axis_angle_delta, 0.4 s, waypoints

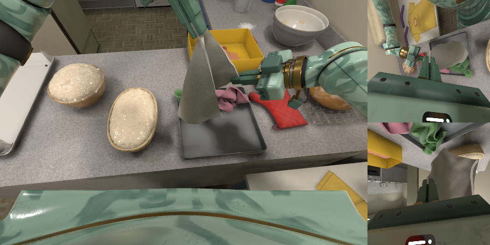R 426 -146 235, 45 71 -55, -89 42 -18, 3. L 385 -22 395, -34 -55 -76, 30 71 -64, 3. Base. Head 0 60. Camera 105 0 549, 50 0 -87, 0 -100 0

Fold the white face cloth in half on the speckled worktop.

right position: 0.0 0.5 2.0; rotation: -0.97 -0.19 0.18 7.5; gripper: 0.3
left position: 0.5 2.5 0.0; rotation: 0.30 -0.74 -0.60 14.8; gripper: 0.5
base: 0.0 -0.1 0.0
